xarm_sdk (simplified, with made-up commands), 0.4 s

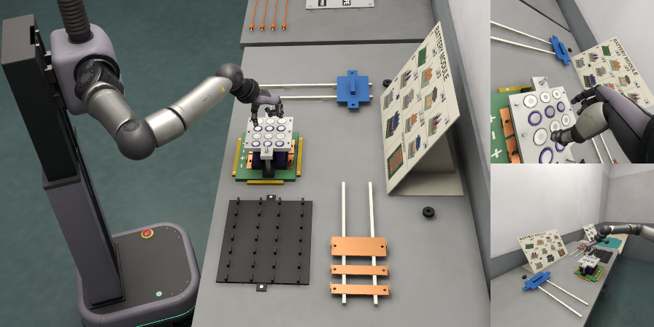R 487 -261 140, 0 0 -100, 99 13 0, 40, tips 12 3 105, 12 75 105, 6 36 62, -8 34 55. Base. Camera 179 -1647 1263, 12 73 -67, 97 -24 -9
arm.set_servo_cartesian([486.8, -260.9, 140.3, -179.9, 0.2, 97.4])
arm.set_gripper_position(420)
arm.move_thumb(12.3, 3.4, 104.7)
arm.move_index(12.2, 75.3, 105.3)
arm.move_middle(5.6, 36.5, 62.0)
arm.move_ring(-8.1, 33.6, 55.4)
base.move(0.0, 0.0, 0.0)

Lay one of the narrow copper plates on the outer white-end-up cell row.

arm.set_servo_cartesian([486.0, -261.1, 154.3, -179.8, 0.2, 97.4])
arm.set_gripper_position(418)
arm.move_thumb(12.2, 3.8, 104.7)
arm.move_index(12.2, 76.4, 105.3)
arm.move_middle(5.6, 36.5, 62.5)
arm.move_ring(-8.2, 33.6, 55.5)
base.move(0.0, -0.1, 0.0)
